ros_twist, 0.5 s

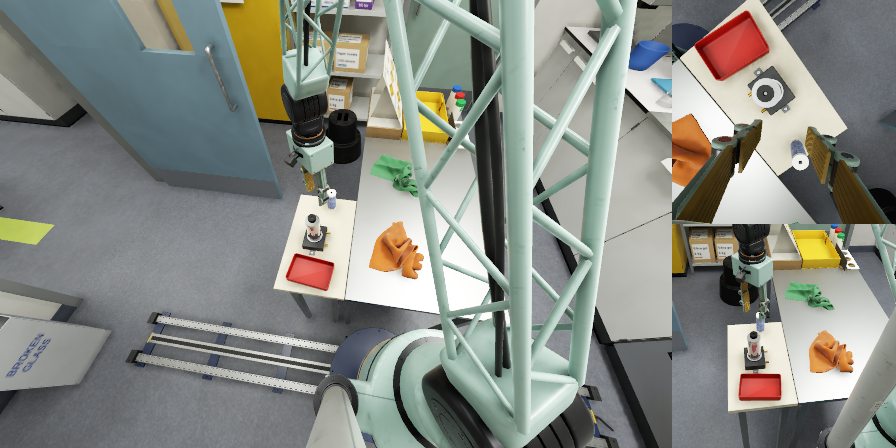R 550 371 239, 1 0 -100, 70 72 1, 70. Camera 47 221 870, 52 8 -85, 15 -99 0

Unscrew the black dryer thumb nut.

twist: {linear: {x: -0.101, y: 0.014, z: -0.008}, angular: {x: 0.00, y: 0.01, z: -0.65}}
gripper: {position: 0.070}
